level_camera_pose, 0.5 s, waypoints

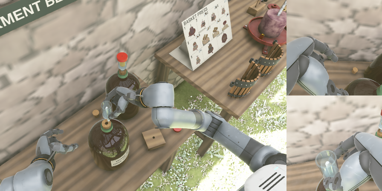R -81 720 432, -59 73 -33, -35 13 93, 18, tips 17 23 123, 26 70 125, 6 45 63, -14 43 56. L -223 766 339, 50 69 53, 81 -14 -58, 41, tips 16 -7 124, 27 -85 125, 6 -44 75, -13 -40 67. Camera 1104, 4 82 57, 100 -5 0
R480680358441573467465513593018t500500500i500500500m500500500r500500500 L444692335550569553581486442041t500500500i500500500m500500500r500500500

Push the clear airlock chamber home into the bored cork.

R478684357440573466465514593003t501510499i499491498m500500501r500499501 L444691335551569552580485442040
